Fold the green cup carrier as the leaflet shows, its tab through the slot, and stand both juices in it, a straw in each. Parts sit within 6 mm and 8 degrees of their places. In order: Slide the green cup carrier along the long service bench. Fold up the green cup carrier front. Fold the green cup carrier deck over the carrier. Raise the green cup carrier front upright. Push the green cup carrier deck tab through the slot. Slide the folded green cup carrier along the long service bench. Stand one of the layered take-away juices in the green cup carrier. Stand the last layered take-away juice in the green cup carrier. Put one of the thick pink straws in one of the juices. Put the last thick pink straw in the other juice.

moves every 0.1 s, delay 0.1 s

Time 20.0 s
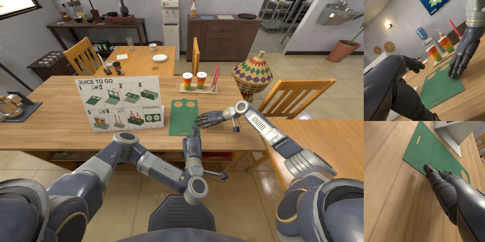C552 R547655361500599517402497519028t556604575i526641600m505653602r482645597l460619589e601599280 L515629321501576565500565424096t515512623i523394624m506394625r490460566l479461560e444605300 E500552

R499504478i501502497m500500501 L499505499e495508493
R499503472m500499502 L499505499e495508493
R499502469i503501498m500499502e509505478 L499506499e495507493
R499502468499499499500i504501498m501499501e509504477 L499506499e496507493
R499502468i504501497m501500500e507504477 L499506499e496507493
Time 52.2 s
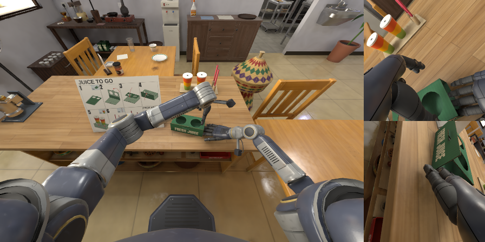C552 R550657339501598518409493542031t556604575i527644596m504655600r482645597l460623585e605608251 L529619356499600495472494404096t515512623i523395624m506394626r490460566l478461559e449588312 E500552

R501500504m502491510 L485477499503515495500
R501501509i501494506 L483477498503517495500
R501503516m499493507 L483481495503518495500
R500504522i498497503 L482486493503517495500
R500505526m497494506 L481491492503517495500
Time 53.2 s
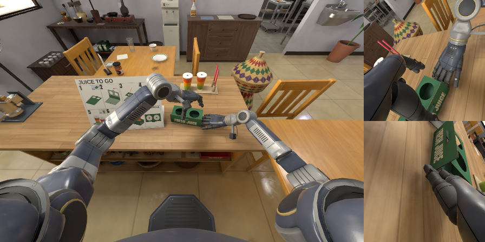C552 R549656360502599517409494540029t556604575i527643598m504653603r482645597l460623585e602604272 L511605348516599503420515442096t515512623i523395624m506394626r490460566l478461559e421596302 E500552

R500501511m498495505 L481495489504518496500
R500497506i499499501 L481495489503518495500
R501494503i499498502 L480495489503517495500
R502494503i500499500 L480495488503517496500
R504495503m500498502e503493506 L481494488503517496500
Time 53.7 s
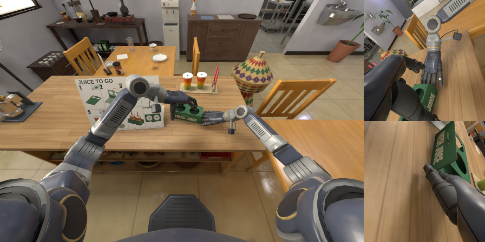C552 R549654363504599516409497541026t556604575i525639602m503649606r482645597l460623585e602602276 L501602342526597502407526472096t515512623i523395624m506394626r490460566l478461559e414600293 E500552

R507496501i501502497m501500500e503494504 L482495488503518495500
R510497499i501504495m501504497e503496499 L481495489503518495500
R514496497m501505495 L481494489503517496500
R518495495i501504495 L485496491502513497500
R522494493 L493498495501506499500
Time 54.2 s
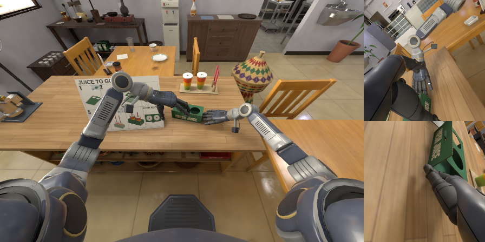C552 R556653363505599516409498541027t556604575i526640602m504651605r482645597l460623585e604600274 L491599336534594498406534504096t515512623i523395624m506394626r490460566l478461559e411602290 E500552

R527489492500504501500m501499500
R532483491499510501500m501499500 L501500499500500500500
R532479490499515501500m500504495e514494480
R527476490499517502500e514493481
R521475490499518502500e511494483 L499499499
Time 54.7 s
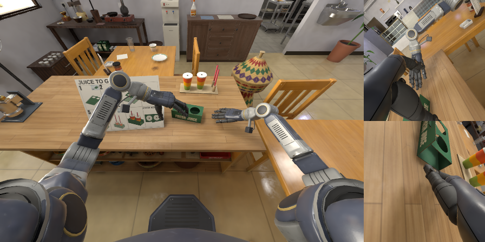C552 R572643358505599514419496559026t556604575i526640602m504650607r482645597l460623585e611598263 L491599336534594498406534505096t515512623i523395624m506394626r490460566l478461559e411602290 E500552

R516475491499519501500e509494485
R513476492499518502500m500499500
R513476492498518502500
R513475491498518502500m500504495
R513475491499518502500
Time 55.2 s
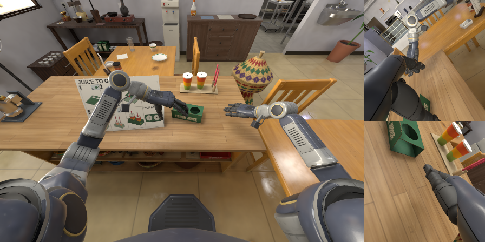C552 R580629353506599509445495584025t556604575i526640602m504648609r482645597l460623585e615595255 L491599336534594498406534505096t515512623i523395624m506394626r490460566l478461559e411602291 E500552

R513476491499518502500
R513476491498518501500
R513475491499518501500m500499500e507488496
R513475491499519502500
R513476491499518502500m500504495
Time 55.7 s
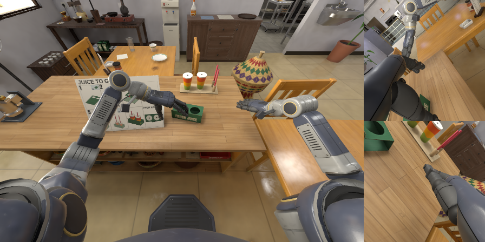C552 R588616349505600506478496598025t556604575i526640602m504647609r482645597l460623585e618591252 L491599336534594498406534505096t515512623i523395624m506394626r490460566l478461559e411602291 E500552

R513476491499518502500
R514475491498518502500
R513475492498518502500
R512475492499518501500m500499500
R513475491499518501500e507482504
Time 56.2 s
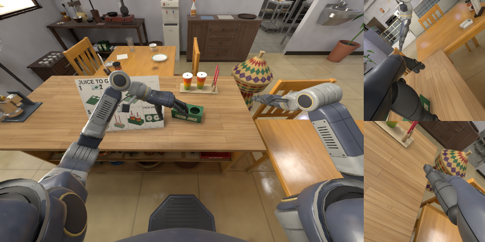C552 R595604345502600502510497599027t556604575i526640601m504651606r482645597l460623585e620586252 L491599336534594498406534505096t515512623i523395624m506394626r490460566l478461559e411602291 E500552

R514476490498518502500m500504495
R513476491498518502500
R509481493499514501500
R504491496
R500497499500501500500m500499500
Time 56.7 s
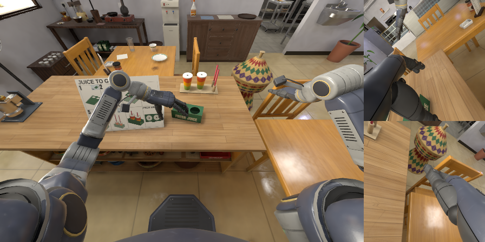C552 R601592341500600500539500592027t556604575i526640601m504651606r482645597l460623585e623577254 L491599336534594498406534505096t515512623i523395624m506394626r490460566l478461559e411602291 E500552

hold
Rm500504495
Rt503498501i500502498m500505494
Rt518481511i500494506m501499499r501491508l500499502
Rt521453529i499484513m501487509r502453523l501483513
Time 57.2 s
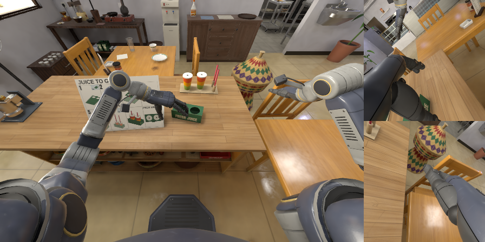C552 R601592341500600500540500592030t561599578i526639602m504648608r482643600l460623586e623577254 L491599336534594498406534505096t515512623i523395624m506394626r490460566l478461559e411602291 E500552

Rt500425543i498474519m502471515r506411505l510440515
Rt457412538i498475515m501463513r507412465l518421484
Rt445430521m501473507r505448450l514442461
Ri499490504l512479465
Rt482482497i500496502l504499485
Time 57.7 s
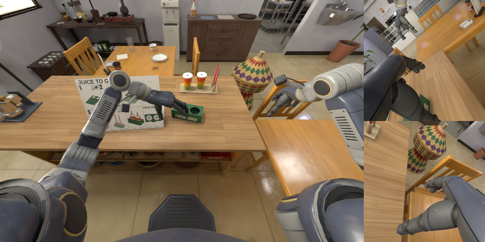C552 R601592341500600500539500592096t525495625i524608623m506607625r490540572l478539566e623577254 L491599336534594498406534505096t515512623i523395624m506394626r490460566l478461559e411602291 E500552

Rt490493498r500500494l502500494
Rr500500496l501500496
Rr500500498l500500498 B501499504
Rl500500499 B504498514
Rt499500500 B507496527
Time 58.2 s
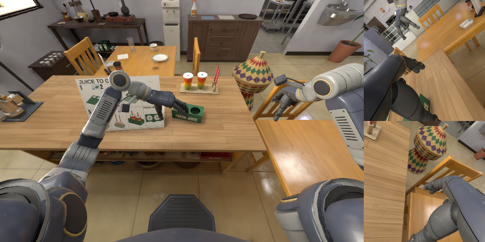C552 R601592341500600500539500592096t516488623i524606624m506607625r490540566l479539560e623577255 L491599337534594498406534505096t515512623i523395624m506394626r490460566l478461559e411602291 E500552

B510494539
R499500500 B514492550
B517490559
B518489567
B519489571
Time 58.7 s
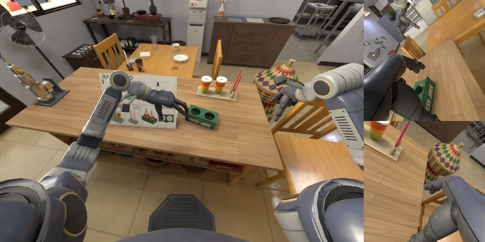C552 R601593341500600500539500592096t515488623i524606624m506607625r490540566l479539560e623577254 L491599337534594498406534504096t515512623i523395624m506394626r490460566l478461559e410602291 E500552

B520489573
B520489572
B519490570
B517491564
B515491556
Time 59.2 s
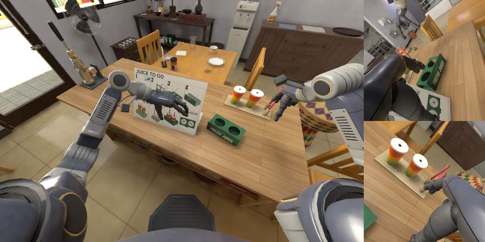C552 R601593341500600500539500592096t515488623i524606624m506607625r490540566l479539560e623577254 L491599336534594498406534504096t515512623i523395624m506394626r490460566l478461559e410602290 E500552

B512492546
B509495534
B506497521
B502498509
hold
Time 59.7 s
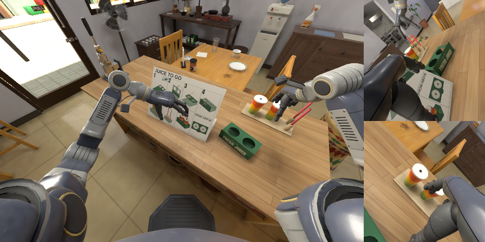C552 R601592340500600500540500592096t515488623i524606624m506607625r490540566l479539560e623577254 L491599336534594498406535504096t515512623i523395624m506394626r490460566l478461559e411602290 E500552

hold
hold
hold
hold
hold
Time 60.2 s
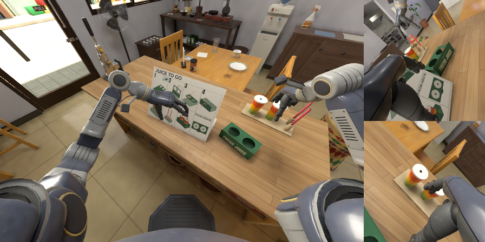C552 R601593341500600500539500592096t515488623i524606624m506607625r490540566l479539560e623577254 L491599336534594498406534505096t515512623i523395624m506394626r490460566l478461559e411602290 E500552

hold
E498500
E482498
E453494
E419489
E393485
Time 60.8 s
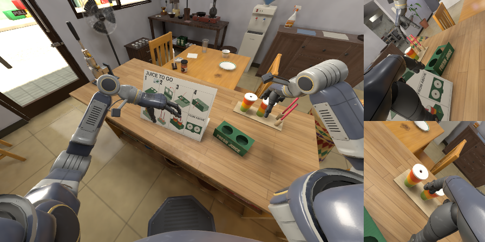C551 R582593356500600500524500597096t515488623i524606624m506607625r490540566l479539560e618578274 L473599333534594504407534489096t515512623i523395624m506394626r490460566l478461559e402602274 E490551

E381483
E387484
E410487
E445492
hold
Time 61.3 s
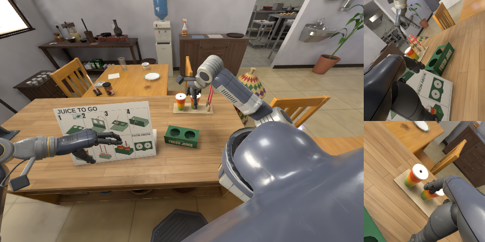C546 R505594379500600500469500595096t515488623i524606624m506607625r490540566l479539560e578579328 L424601303527594521426534442096t515512623i523395624m506394626r490460566l478461559e394604216 E459546

hold
hold
hold
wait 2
R492506517500502500500
R485512535500504500500
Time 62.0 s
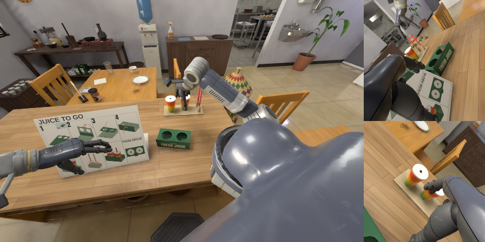C546 R499595380500600500467500594096t515488623i524606624m506607625r490540566l479539560e573580332 L422601301526594522428534439096t515512623i523395624m506394626r490460566l478461559e394604212 E457546

R482515541500505500500
R482515541501506500500e476495516
R483514541501506500500
R483513541501505500500
R483514541502505500500
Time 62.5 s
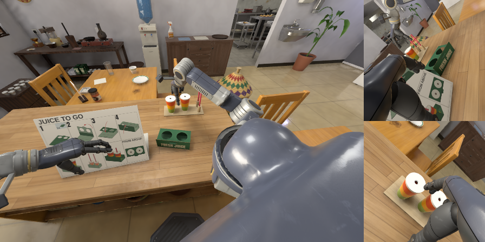C546 R491603401500600499475501597096t515488623i524606624m506607625r490540566l479539560e562578339 L422601301526594522428534439096t515512623i523395624m506394626r490460566l478461559e394604212 E457546

R483514541502505500500
R483514541501505500500e465492512
R484513538501505501500e464490511
R490507522
R497501506502501500500
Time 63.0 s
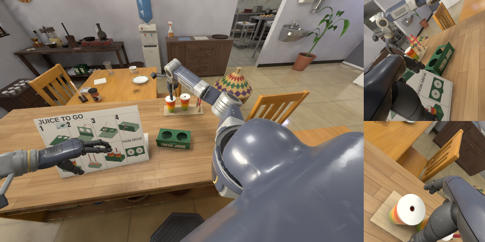C546 R481612424500600499485501599096t515488623i524606624m506607625r490540566l479539560e542575346 L422601300526594522428534439096t515512623i523395624m506394626r490460566l478461559e395604212 E457546

hold
hold
R500499499
hold
R499499499
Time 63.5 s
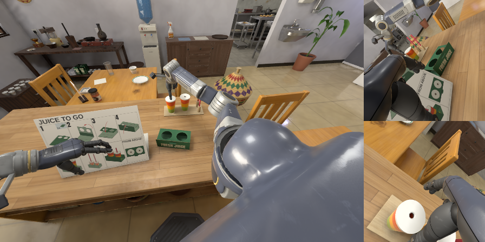C546 R480612425500600500485500599096t515488623i524606624m506607625r490540566l479539560e542575346 L422601300526594522428534439096t515512623i523395624m506394626r490460566l478461559e394604212 E457546

R499498499
hold
hold
hold
R502511498t500505501i500495501m500495500
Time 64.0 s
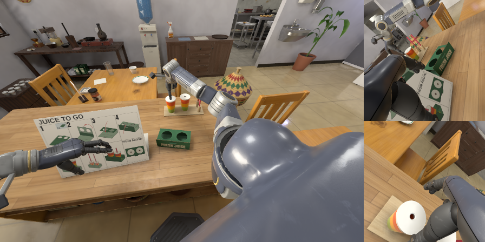C546 R480612426500600500485500599096t515488623i524606624m506607625r490540566l479539560e542575346 L422601300526594522428534439096t515512623i523395624m506394626r490460566l478461559e394604212 E457546

R502522497
R501523498t500505501i500494501m500495500
R501520498t500506500i500494500m500495500
R500519498t500506500m500495500
R500516499t500505500i500496500m500495500
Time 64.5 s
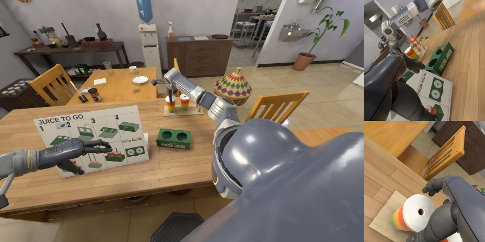C546 R481624425500600500485500599085t515497624i524596625m506598625r490540566l479539560e542581344 L422601300526594522428534439096t515512623i523395624m506394626r490460566l478461559e394604212 E457546

R500509499t500506500i500495500m500495500
Rt500506500i500495500m500495500
Rt500506500i500496500m500495500
Rt500506500i500495500m500495500
Rt500505500i500495500m500495500
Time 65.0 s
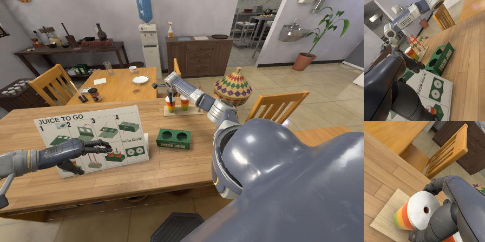C546 R481626425500600500485500599069t515506624i524589625m506590625r490540566l479539560e542582344 L422601300526594522428534439096t515512623i523395624m506394626r490460566l478461559e394604212 E457546

Rt500505500i500495500m500495500
Rt500505500i500495500m500495500
Rt499500500i500501500m500495500
Rt500501500i499500500m501500500
Rt500511500i500495500m500496499r500500499l500500499
R500498498t501522498i499490499m500491498r500500497l500500497
R500496498t502528496i499486499m499487498l501500497
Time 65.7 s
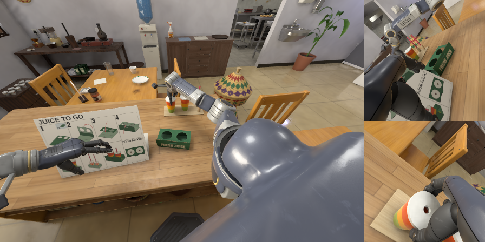C546 R481626425500600500485500599061t515509624i524585625m506585625r490540566l479539559e542582344 L422601300526594522428534439096t515512623i523395624m506394626r490460566l478461559e394604212 E457546

R500492499r500500497
R500487499t502527496i499485499m500486498r500500497l501501498
R500483498r500500497l500500498
R501479498r500500497l500500498e500488504
R500478498r500500497l500500498
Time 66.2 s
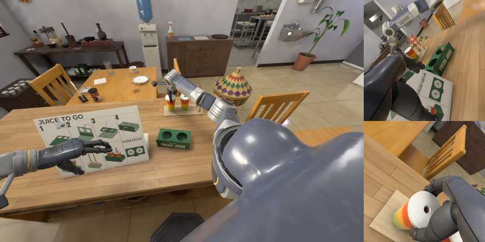C546 R481621425500600500485500599059t515510624i524584625m506584625r490540561l479540555e542579345 L422601300526594522428534439096t515512623i523395624m506394626r490460566l478461559e394604212 E457546

R500480499
R499487499r500501498l500501498
R500494498
R500498498
Rr499501498l500501499
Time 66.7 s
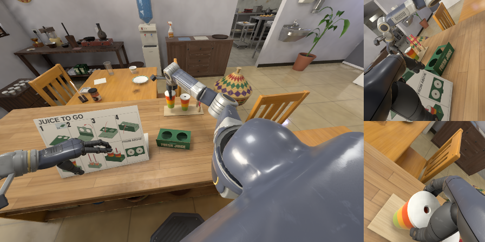C546 R481615425500600500485500599059t515510624i524584625m506584625r490541558l479541552e542577345 L422601300526594522428534439096t515512623i523395624m506394626r490460566l478461559e394604212 E457546

R500495497
R500480488
R499466478r500502499
R499468466500501500500e513492499
R499479457e516497497
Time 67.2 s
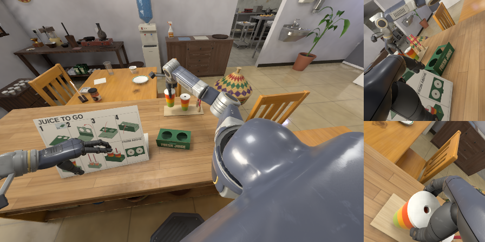C546 R480606419500600501486499599059t515510624i524584625m506584625r490542556l478542551e547574345 L422601300526594522428534439096t515512623i523395624m506394626r490460566l478461559e394604212 E457546

R499489453499501500500e514503496
R498496451499502500500e512507495
R498499451e510507495
R498499451e507507496
R498499450499502499500e505507497
